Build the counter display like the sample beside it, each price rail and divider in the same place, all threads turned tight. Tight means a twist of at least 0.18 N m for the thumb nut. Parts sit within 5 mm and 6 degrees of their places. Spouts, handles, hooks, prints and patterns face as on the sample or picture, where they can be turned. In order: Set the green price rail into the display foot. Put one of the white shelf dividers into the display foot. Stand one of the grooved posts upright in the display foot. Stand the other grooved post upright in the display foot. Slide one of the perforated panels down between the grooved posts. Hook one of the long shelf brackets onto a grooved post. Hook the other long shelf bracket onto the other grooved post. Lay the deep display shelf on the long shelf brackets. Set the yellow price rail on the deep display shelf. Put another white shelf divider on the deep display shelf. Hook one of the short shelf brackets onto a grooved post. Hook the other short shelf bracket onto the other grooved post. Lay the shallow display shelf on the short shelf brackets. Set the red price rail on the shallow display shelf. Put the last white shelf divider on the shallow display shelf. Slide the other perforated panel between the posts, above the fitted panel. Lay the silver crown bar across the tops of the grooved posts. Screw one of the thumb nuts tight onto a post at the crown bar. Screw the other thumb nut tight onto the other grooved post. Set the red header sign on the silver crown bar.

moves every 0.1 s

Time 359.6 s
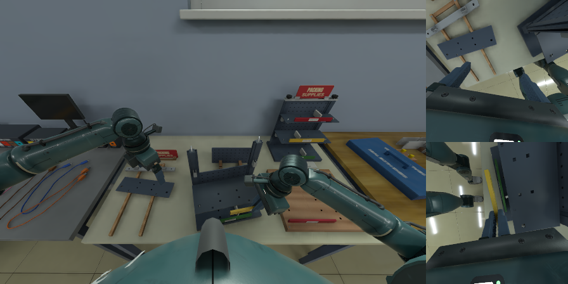C542 R535625303473596499483496598006e612588260 L448605327499600500578501438110e387558284 E500542

R455494500
R461496500
R471498501500500500500
R482500502
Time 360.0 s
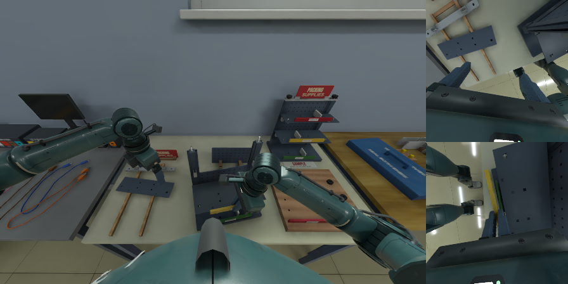C542 R520623304474596499482496598006e598594270 L448605327499600500578500438110e387558284 E500542

R492501502
R498501501
hold
hold
hold
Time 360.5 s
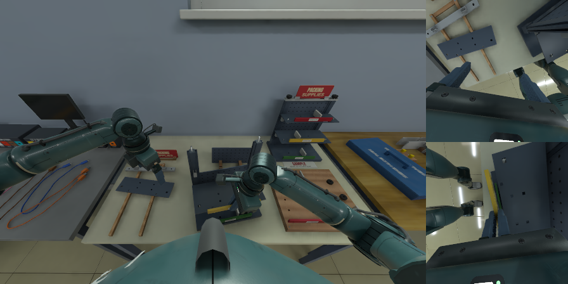C542 R518624304473596499482496598006e596595271 L448605327499600500578500438110e387558284 E500542

R498502507
R497504514500500499500
R497506514
R497508510
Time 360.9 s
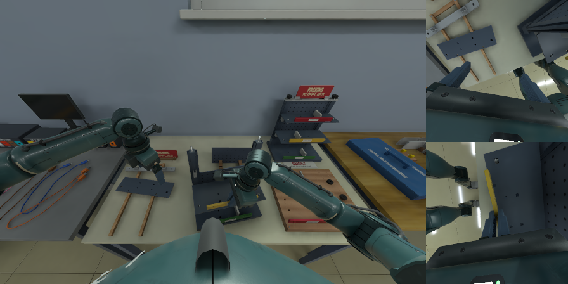C542 R517626309474597499482496598006e594595273 L448605327499600500578500438110e387558284 E500542

R499510506501500500500
R500510503
R500511501501500500500
R500513501502500501500
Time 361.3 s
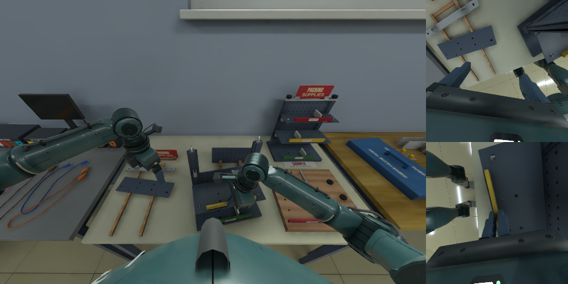C542 R517631310474597500481495598006e594595272 L448605327499600500578500438110e387558284 E500542

R500514500503500501500
R501515501503500500500
R501514502
R501513502500500499500
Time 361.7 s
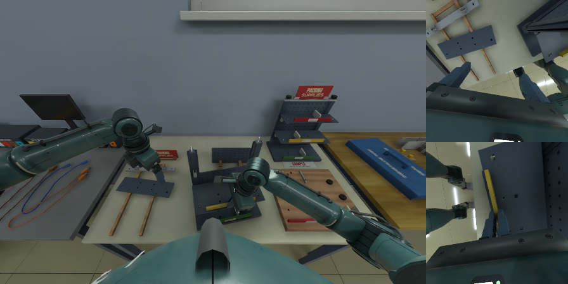C542 R517632311473596504481491598006e595596271 L448605327499600500578501438110e387558285 E500542

R501508502
R501504502499500499500
R501500502497500499500
R501496501496500498500
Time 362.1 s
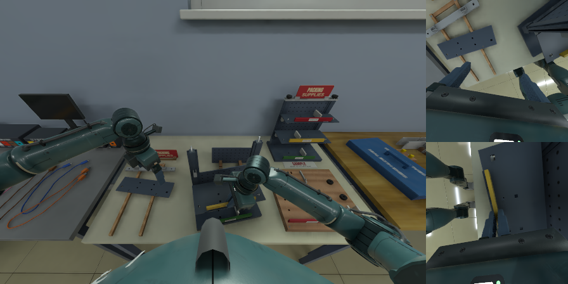C542 R517631310473596501481493598006e595596271 L448605327499600500578500438110e387558284 E500542

R500497501
hold
R500500500500500500500
hold
R500500500500500500515
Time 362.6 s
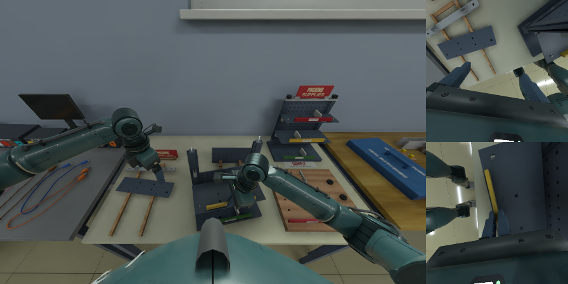C542 R517630310474597500481495598006e594595272 L448605327499600500578500438110e387558284 E500542

hold
hold
hold
hold
hold
